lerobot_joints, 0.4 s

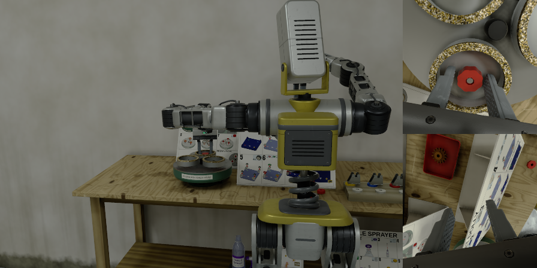R joints 114 -1 -91 42 -72 106 -71, 530 -19 363, 1 0 -100, -90 -44 -1, 45. L joints 79 66 -82 86 86 -88 -151, 466 410 116, 0 0 -100, -17 98 0, 41. Torso joints 448. Base. Camera -1278 110 594, 96 17 -21, 17 -98 -3
{"right_j1.pos": 114.2, "right_j2.pos": -0.6, "right_j3.pos": -91.4, "right_j4.pos": 42.1, "right_j5.pos": -72.4, "right_j6.pos": 106.3, "right_j7.pos": -71.2, "right_grip.pos": 41, "left_j1.pos": 79.0, "left_j2.pos": 66.0, "left_j3.pos": -82.0, "left_j4.pos": 85.5, "left_j5.pos": 85.7, "left_j6.pos": -87.5, "left_j7.pos": -150.6, "left_grip.pos": 37, "t1.pos": 448.4, "forward.pos": 0.0, "left.pos": 0.0, "turn_left.pos": 0.0}

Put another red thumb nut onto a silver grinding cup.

{"right_j1.pos": 114.3, "right_j2.pos": -0.5, "right_j3.pos": -91.4, "right_j4.pos": 42.2, "right_j5.pos": -72.4, "right_j6.pos": 106.3, "right_j7.pos": -71.1, "right_grip.pos": 41, "left_j1.pos": 79.7, "left_j2.pos": 66.1, "left_j3.pos": -81.6, "left_j4.pos": 85.7, "left_j5.pos": 85.9, "left_j6.pos": -88.6, "left_j7.pos": -148.9, "left_grip.pos": 37, "t1.pos": 448.4, "forward.pos": 0.0, "left.pos": 0.0, "turn_left.pos": 0.0}
